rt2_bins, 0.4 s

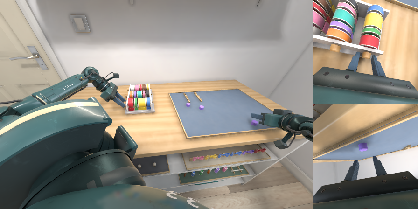R 697 15 841, 65 54 -53, -63 77 1, 42. L 262 554 832, 47 -33 -82, -56 -83 2, 34. Base. Head 49 37. Camera 86 65 1185, 53 60 -60, 75 -66 0

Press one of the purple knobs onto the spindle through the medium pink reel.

0 127 128 106 128 128 128 158 128 128 128 128 128 128 175 128 128 128 128 128
